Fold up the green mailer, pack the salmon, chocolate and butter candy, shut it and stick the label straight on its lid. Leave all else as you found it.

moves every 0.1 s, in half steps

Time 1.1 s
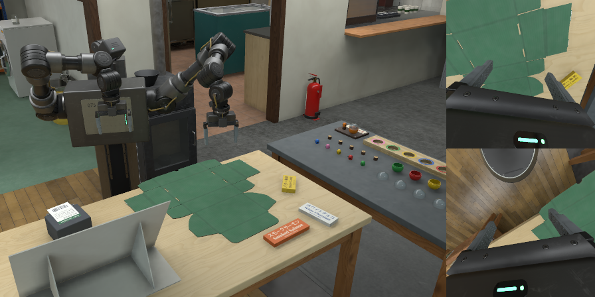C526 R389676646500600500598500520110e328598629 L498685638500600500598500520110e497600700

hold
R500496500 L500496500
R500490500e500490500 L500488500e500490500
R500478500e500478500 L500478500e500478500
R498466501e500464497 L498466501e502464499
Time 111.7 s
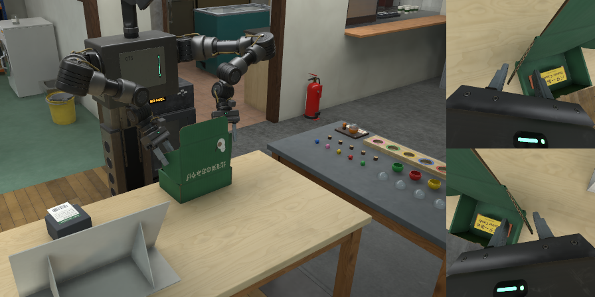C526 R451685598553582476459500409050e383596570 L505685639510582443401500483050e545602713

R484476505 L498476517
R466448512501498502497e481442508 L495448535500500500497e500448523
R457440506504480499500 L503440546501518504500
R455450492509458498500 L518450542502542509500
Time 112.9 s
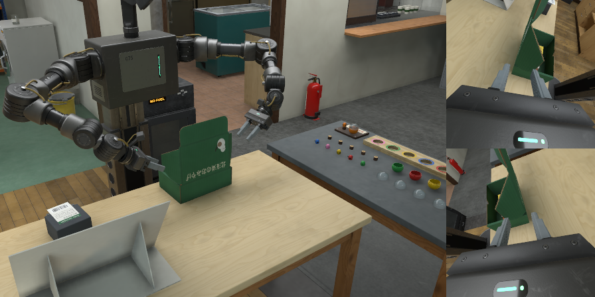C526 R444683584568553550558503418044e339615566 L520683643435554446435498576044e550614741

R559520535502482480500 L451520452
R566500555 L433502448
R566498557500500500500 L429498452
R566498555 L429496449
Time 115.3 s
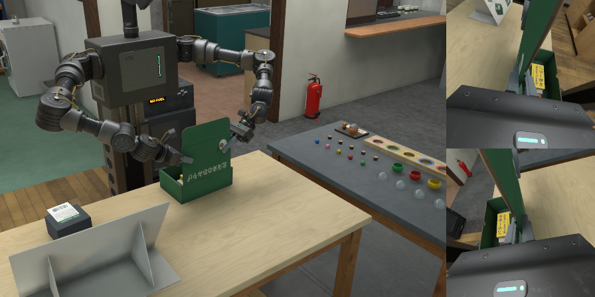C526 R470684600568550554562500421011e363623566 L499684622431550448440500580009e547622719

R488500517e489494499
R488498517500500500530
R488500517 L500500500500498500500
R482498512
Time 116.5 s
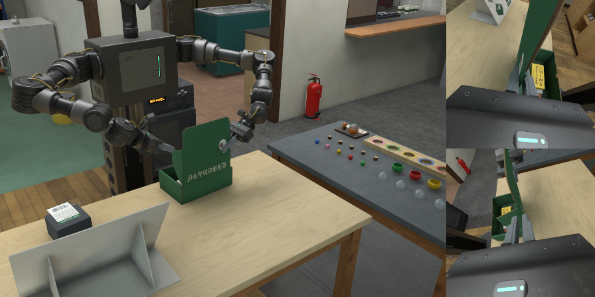C526 R456662584566554552561500421008e349606565 L498684622431550447439500579009e547623719

R602448554495500504500
R603462572
R587476571498500504500
R567482559
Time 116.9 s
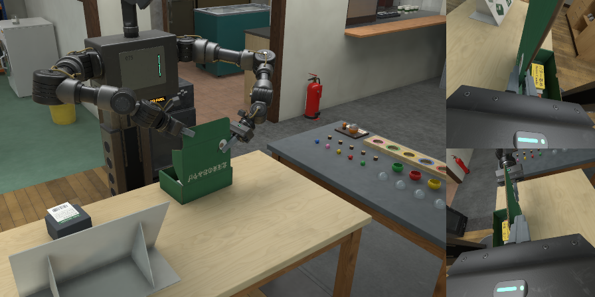C526 R475654595565557551562500421000e366601566 L499684622431550447439500579009e547622719

R534486539
R504490528500502500510
R485496522500500500506
R479500525500500500519
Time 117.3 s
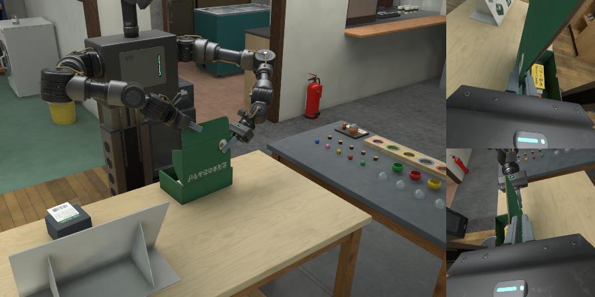C526 R478652602565557550561500421009e370600566 L499684622431550447439500579009e547622719

R480506526
R483512521500500500535
R485520520
R485530520500498500522 L503498498501496502504
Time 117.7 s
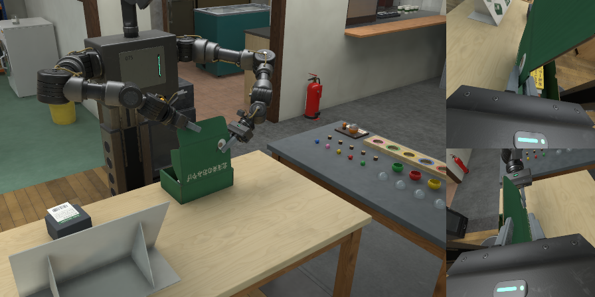C526 R476654606565557550561500421036e367602566 L498684622431550448440501580010e546622719

R485540517e496516498
R487546516500500500506
R489552509500500503500
R492550506
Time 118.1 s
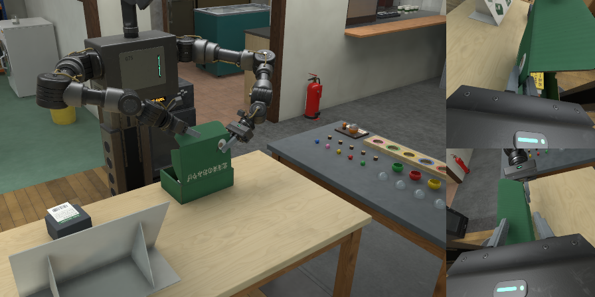C526 R473661609565557551561500421053e366605566 L498684622431550447439500579010e547623719

R496546501
R497540500
R499530498
R500520500 L502498499
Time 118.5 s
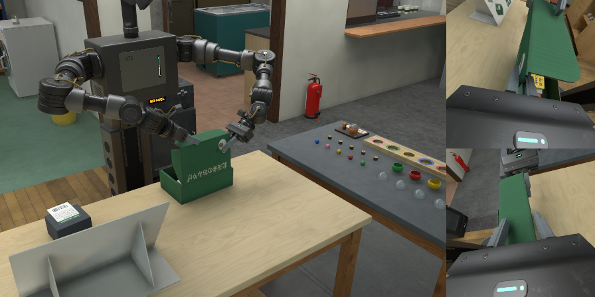C526 R473668609565557551562501421053e367609565 L498684622431550447439500579009e547623719

hold
hold
hold
L495498507500498500518
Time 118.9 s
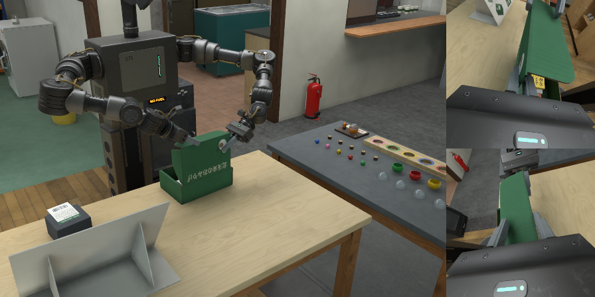C526 R473668609565557551561501421053e367610565 L499684622431550447439500579009e547623719

L488498514500498500539
L483498521
R499504498 L482500522501500502540
L482502522501500502540
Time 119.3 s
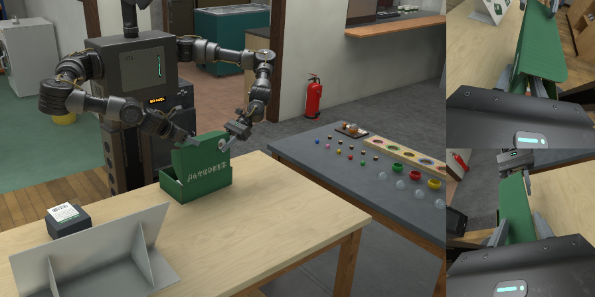C526 R473668610564557551562501421053e367610565 L496684625432550447439500579043e547623722

L483502521500500500540
L483502521500500500533
L490500523500500500519e504492515
L521492537503500500500
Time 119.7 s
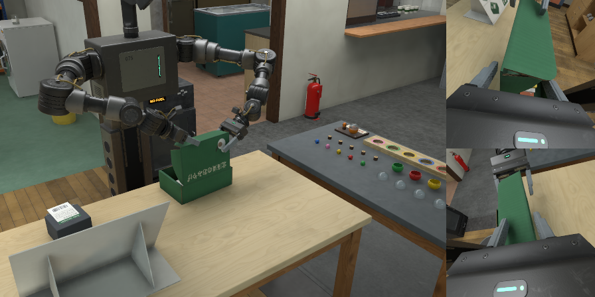C526 R473668610564557551562501421053e367610565 L493684629432550447439500579091e548623725

L559484548504500502500
L599488547505500503500
L619498528507500505503
L623520481507500505500
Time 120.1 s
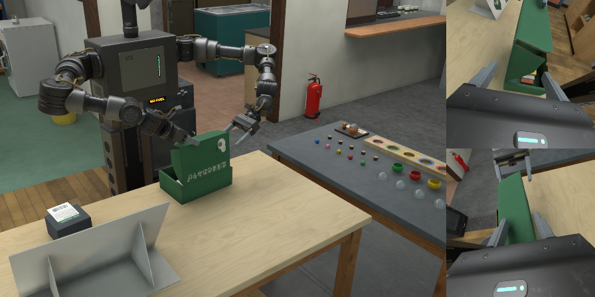C526 R473668610564557551562501421053e367610565 L509682637431550448438497579094e549619734

L610540439507502502500
L584562403507502502500
R498506497499500498500 L554572391507500502503
R487510513493500498500 L499582396507500502500
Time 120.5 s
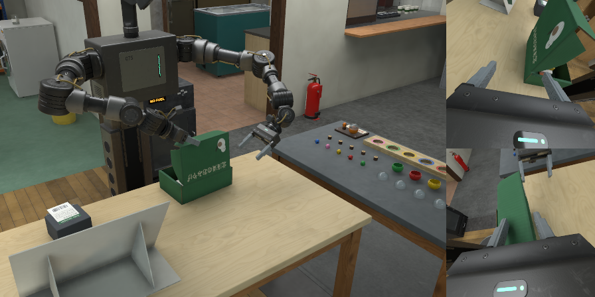C526 R473669609565557551562500421053e367610565 L526692623429551451439492579097e544624712

R474518531486500496500 L448584406507500502500
R464528544479502493500 L410580416507498502500
R462532545477502493500 L394576421507498502503
R474526531482500496500 L390566426507498502500
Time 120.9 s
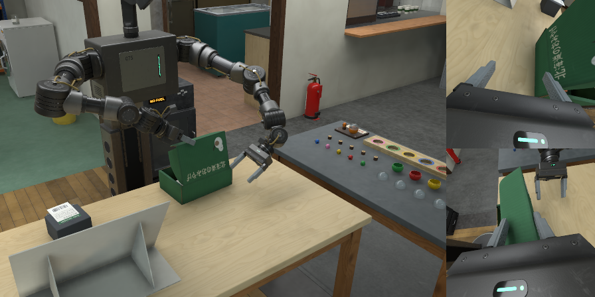C526 R467672617567559544561489421053e364611565 L514707607428552453439487578100e533636693

L394556431507500502500
L411542443
L431530458504500502500
L460516478
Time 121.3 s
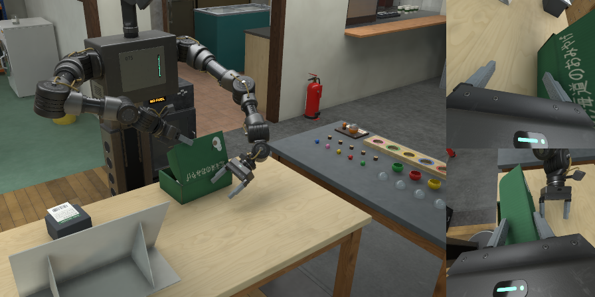C526 R466674618567561542561486422053e364612565 L496716596427552455440483578100e521644682

hold
L499500498
hold
hold
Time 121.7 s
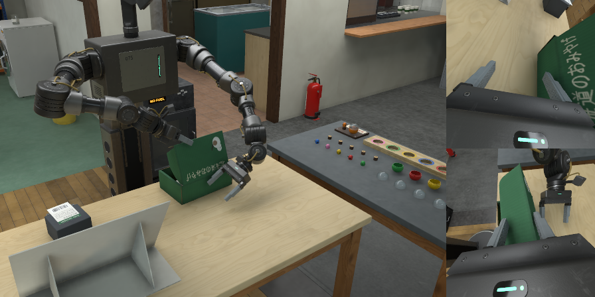C526 R466674618567561542561486422053e364612565 L494716594427552456440482578100e520644681

R502504499 L498500507500498500500
R503508500497498500500 L496500514
R493520513489498499500e510500500 L495500517500496500500
R481538528478500497500 L495500517
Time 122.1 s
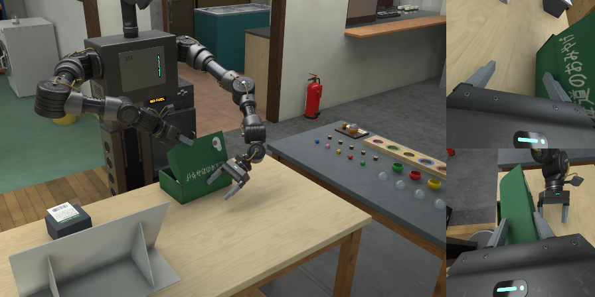C526 R466675619567561541562484423053e365612565 L493716596428552454439482577100e523644684

R472550535472502497500
R470558534469504496500
R474560528466506496500
R477564523465506497497
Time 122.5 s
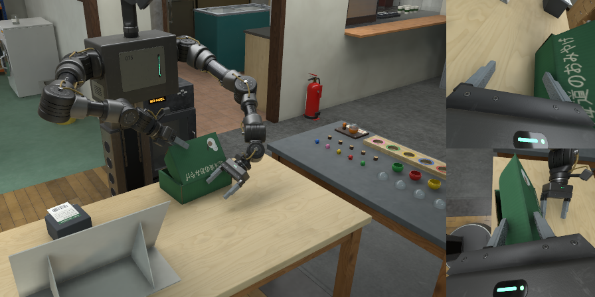C526 R460684626570566527559468426054e368616566 L493716597428552454438483577099e524644686

R484564518463508499500e544548511
R490562513466510499500e547548511
R492554509472508500500e538548513
R495546507476506499500
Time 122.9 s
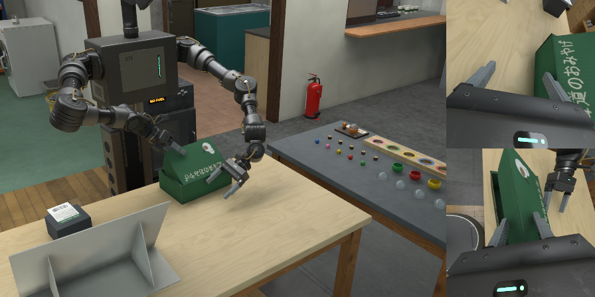C526 R458694629572569509555452432052e375625568 L493716598428552454438482577099e525644686

R495536504483506498500
R497530502490504500500
R499520498
hold
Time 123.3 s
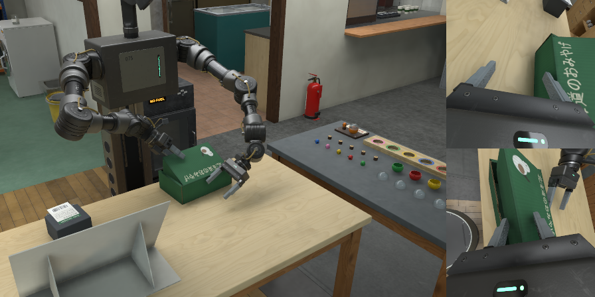C526 R457699630573569502553446435052e377633570 L493716598428552454438483577099e524644686

R502506496498502501500
hold
hold
hold
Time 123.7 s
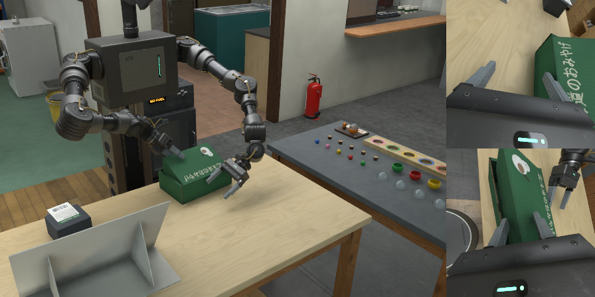C526 R457699630573569502553446435051e377633570 L493716598428552454438482577099e524644686

R494510502514502517513
R487518506527504534528
R480518513532506546500
R476516519529508549531e576408522
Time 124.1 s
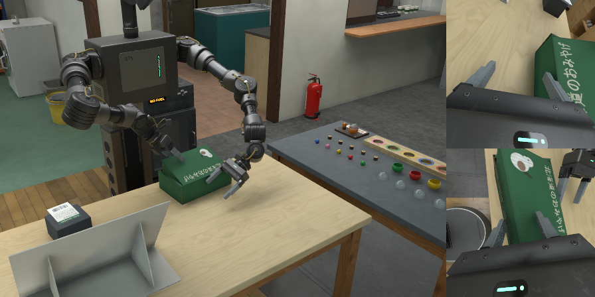C526 R455702632560579510559464428069e386621570 L493716598428552454438482577100e524644686

R478514520522506547500
R481518515514506543500
R489520512509504537500 L500498500
R493522508502502529500
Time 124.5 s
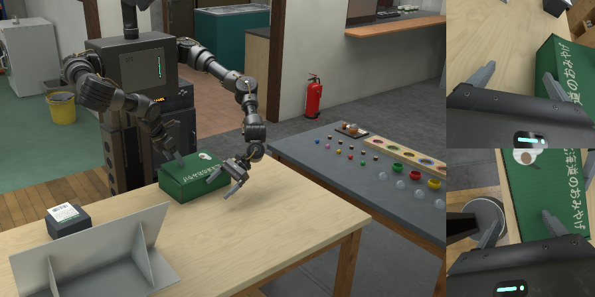C526 R451705635537591518562490423086e398610575 L493716598428552454438482577100e525644686

R497522505501500517500
R497522502
R498520501
R497516500
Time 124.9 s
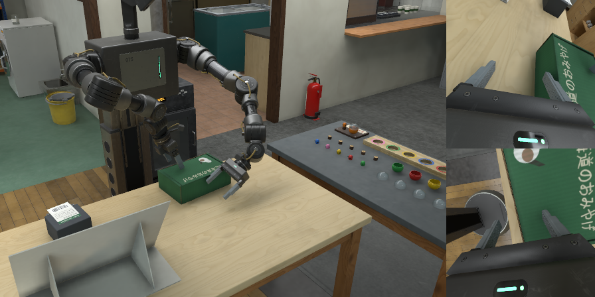C526 R451709635530594518563494422085e402611577 L493716598428552454438482577100e525644686

R500510500
hold
hold
R498466497502500503500 L521470501
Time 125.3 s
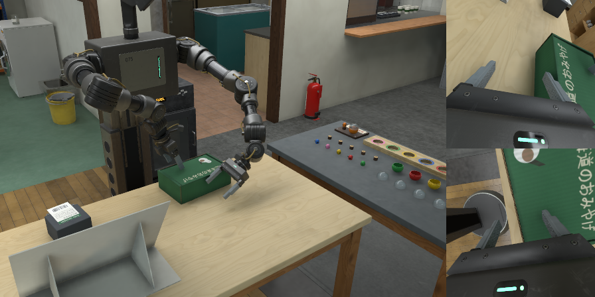C526 R451709635531594517563493422085e402611577 L493716598428552454438482577100e525644686

R490428487501500504500 L545436508502500496500
R465404456499500508500 L570406527509500483500
R433416425493500513500e423402477 L573402554523500464500
R405444394489500519500e395420468 L574416587538500442500
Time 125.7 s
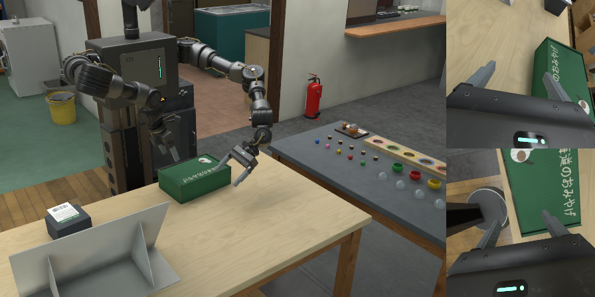C526 R445694628526595515563495422085e394597575 L504702603434562457436484575100e534628691

R393472378488500520500e390446470 L567440613548500426500
R388490369489502522500e384466472 L565460630553500419500
R390494368489502522500e385484477 L562466630553500419500
R391494369487502523500e387500480 L555472615547500430500
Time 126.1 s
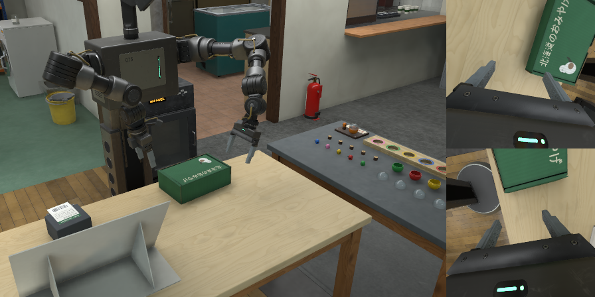C526 R424690604513599508563498422085e372589569 L516692625474595483430494571100e536598694

R396494376488500520500 L542476589538502445500e464430470
R410496393489500519500e414512492 L525486554524502466500e477470477
R429496413491500515500e435514495 L511496524e489492486
R457498450493500511500 L505502506505500496500
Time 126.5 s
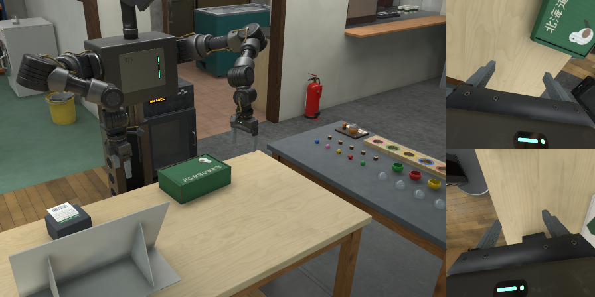C526 R407689584502600502563500422085e354591567 L522689637500600499430501571100e531589691

hold
hold
L498500501
R500500500
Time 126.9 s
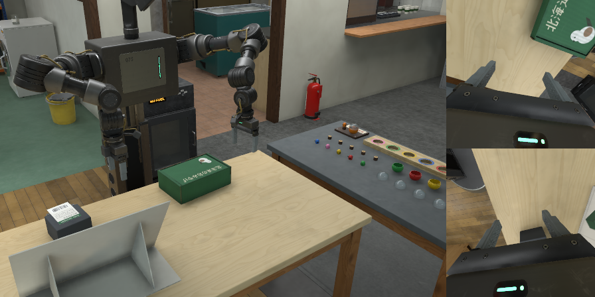C526 R405689581500600500563500422085e353591567 L522689637500600500430500571100e531589690

hold
hold
R502500499 L499500498
hold
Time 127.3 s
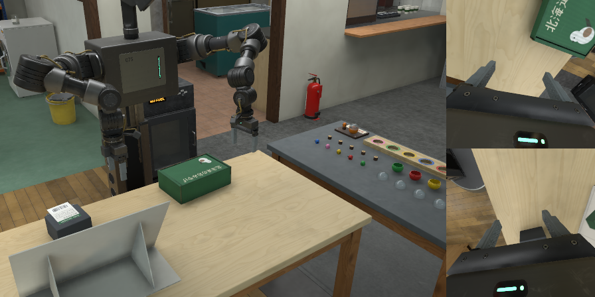C526 R405689581500600500563500422085e353591567 L522689637500600500430500571100e531589690

hold
hold
B500500495
B500500481
R497500500 B500500463
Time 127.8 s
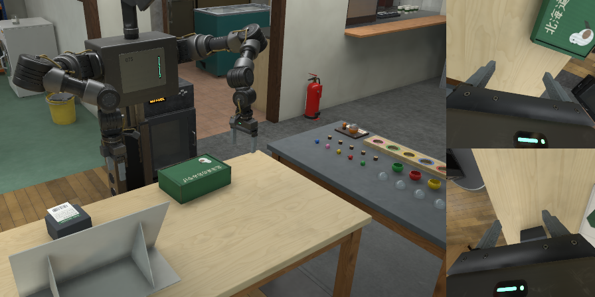C526 R403689581500600500561500421085e350591568 L520689634500600500431500573100e530589687

L495498497 B500500452
B500500455
R496500498 B500500471
hold
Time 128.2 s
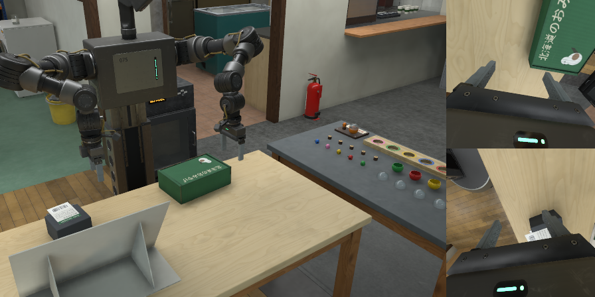C526 R385690580500600500551500414085e333591574 L508689619500600500441500580100e526589671

R508496504 L509502508
hold
R503500500
hold
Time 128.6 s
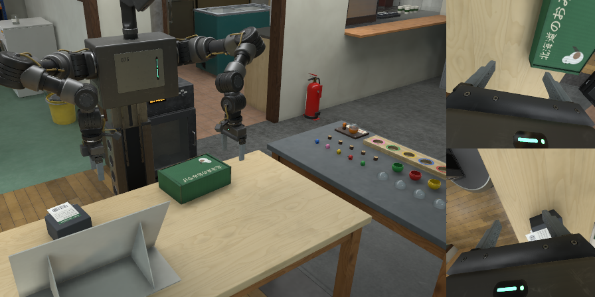C526 R386689581500600500551500414085e333591574 L510689620500600500440500580100e526589671

hold
hold
L503500500
hold
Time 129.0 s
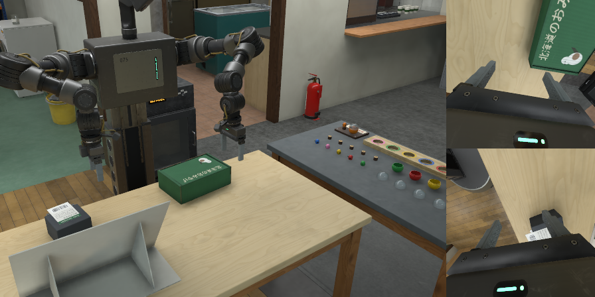C526 R386689580500600500551500414085e333591574 L509689620500600500440500580100e526589671

hold
hold
R470498485500536484490
R442494472502574468481
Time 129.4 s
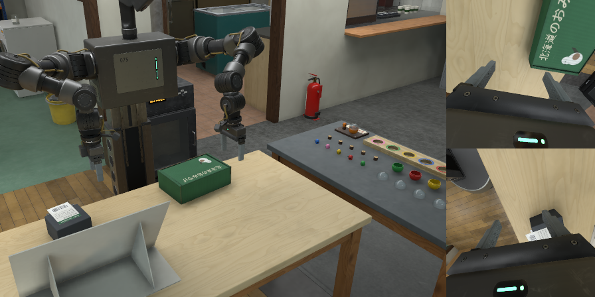C526 R385689579502600500546499411081e329592575 L510689620500600500441500580100e526589671

R419494462509598457500
R412494460514602453489
R415494460523602451500
R421494461530600454490
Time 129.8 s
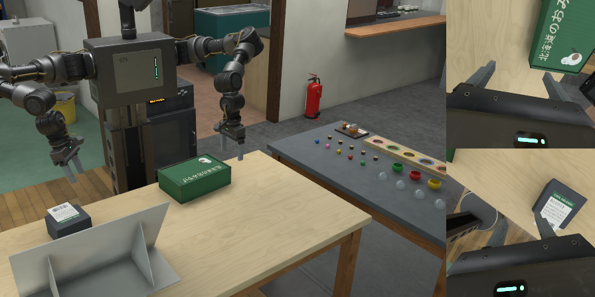C526 R369688572532595498481504402056e291604590 L509689620500600500441500580100e526589671

R422492460538596452500
R419492459545594451491
R416494459550588450500
R416500459557584450490
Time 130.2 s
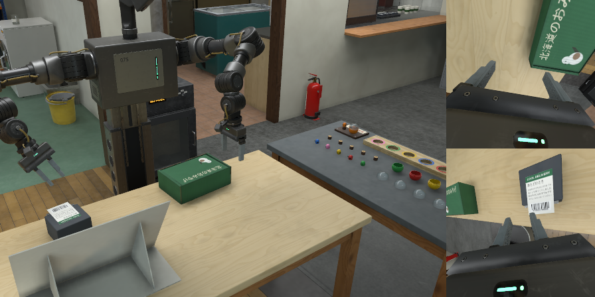C526 R354687564558581495435543437037e270615610 L510689620500600500440500580100e526589671

R422514463564578449500
R431532465567572449497
R452552474555554459500
R470564485539534472500
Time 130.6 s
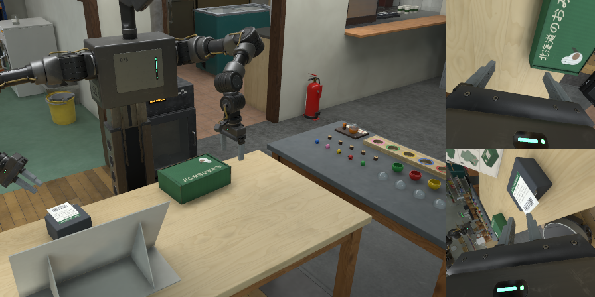C526 R341692558579561492438578495024e265618618 L509689620500600500440500580100e526589671

R488548494520516487500
R497522500
hold
hold
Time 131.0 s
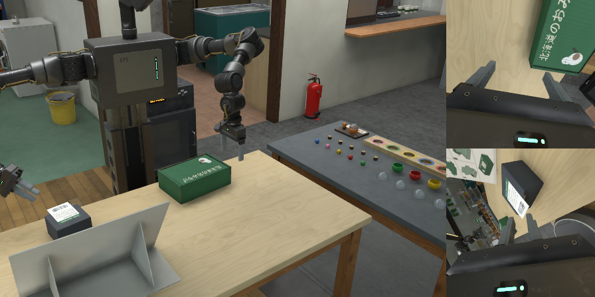C526 R339698557582557492443582506024e267618615 L509689620500600500441500580100e526589671

hold
hold
R500510497499500486500
R500520497496500472500
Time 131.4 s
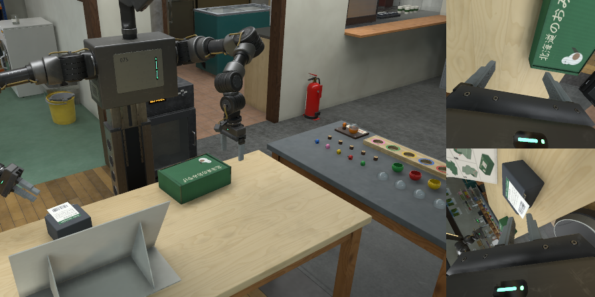C526 R339698557583555491445583506024e267618615 L509689620500600500441500580100e526589671

R498524501497500467500
R498520501498500471500e540522451
R500518503497500474500e542542454
R502518503496500472500e545568460
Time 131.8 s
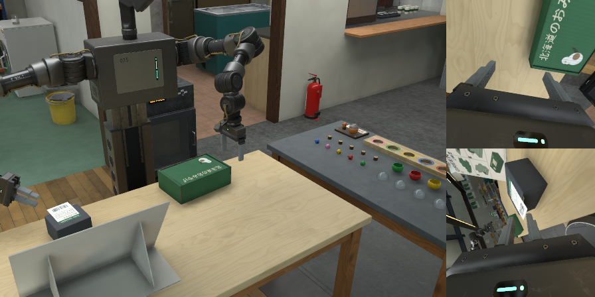C526 R339703556592538491462592504024e274622606 L509689620500600500440500580100e526589671

R504516505495500471500e544590472
R505518503496498470500e547614488
R507516502498500471500e542624505
R508514504499500476500
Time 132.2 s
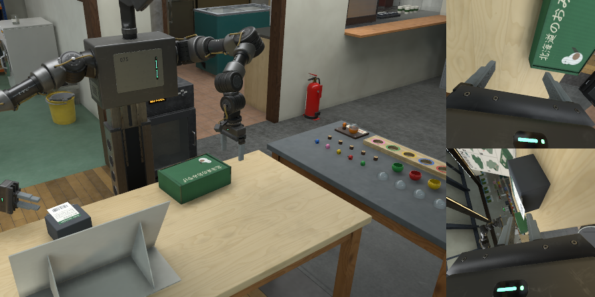C526 R339706557597521491479598502024e283641602 L509689620500600500440500580100e526589671

R510508503498500478500
R508508501497500480500
R508510501496500482500e523596545
R513512500498502484500
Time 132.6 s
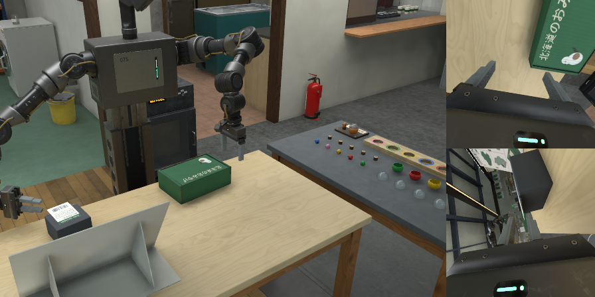C526 R341709557599508491492600501024e289661609 L509689620500600500440500580100e526589671

R530512496498502484500
R549510494499502486500e519524505
R558504492e506488482
R545498495e496470475
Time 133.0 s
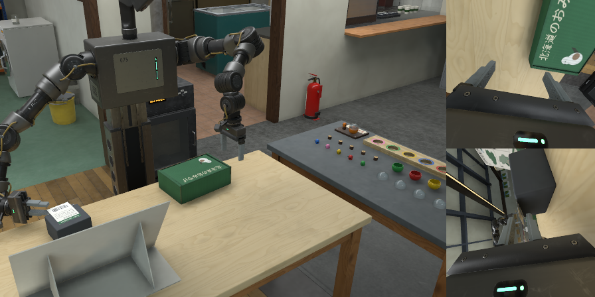C526 R349710557600499491501600500024e292667611 L509689620500600500441500580100e526589671

R522500498
hold
R500500500500500500476
hold
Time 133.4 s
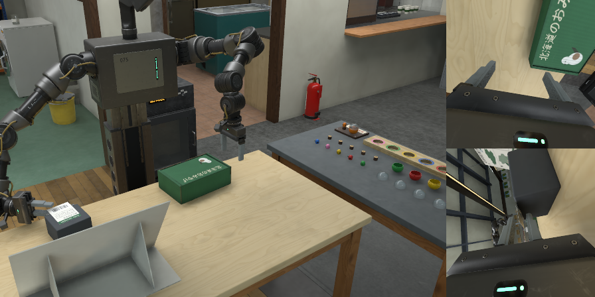C526 R351710556600499490501600500024e292665609 L509689620500600500441500580100e526589671

hold
hold
hold
hold
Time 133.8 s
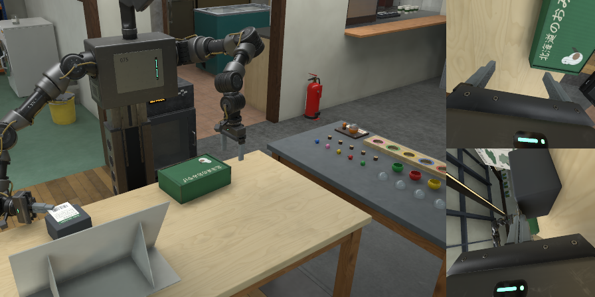C526 R351710556600499490501600500000e292665609 L509689620500600500441500580100e526589671

hold
hold
R494498505
R489492512
R479482522e463456504
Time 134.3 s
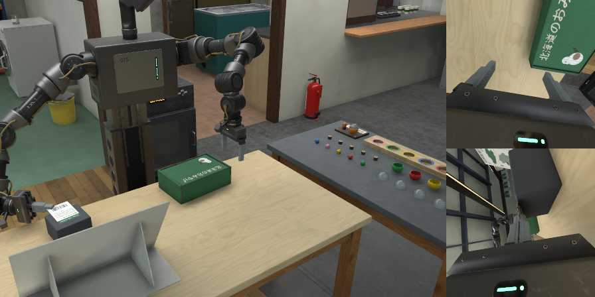C526 R350709558600499490501600500000e291664609 L510689620500600500440500580100e526589671

R474472526e452442507
R476460527e449432507
R479452525501500502500e450426504
R484444518505500506500e447406501
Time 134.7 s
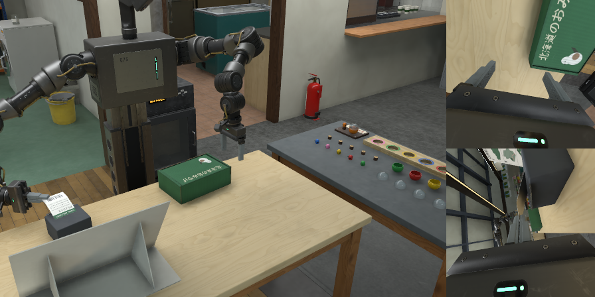C526 R346702562599500490500600501000e281652610 L509689620500600500441500580100e526589671

R487444513510498510500
R493458508509498508500
hold
hold
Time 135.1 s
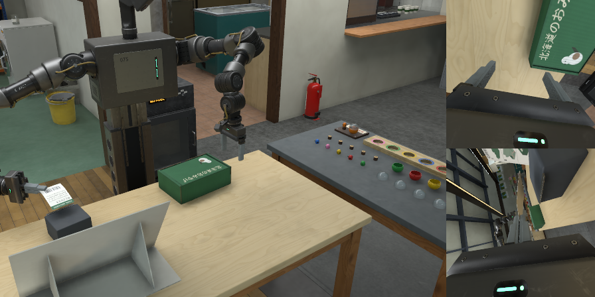C526 R345695564599505491496600505000e275638610 L509689620500600500440500580100e526589671

hold
R528500513 L469502499500498500478
R559498532501502502500 L433504499499498498460
R593496553 L395506499499496498460
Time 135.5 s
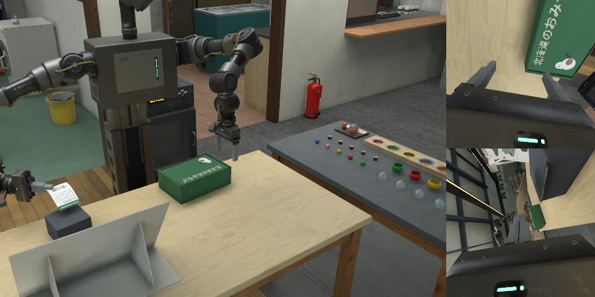C526 R352695567599505490495600506000e274636610 L502690619501600500440501580090e525589669

R610496561 L379508499499496498460
R622496567501502502500 L376508499497496500460
R626498569502502503500 L384508498497496500460
R627498570502502503500 L405506499499496498460
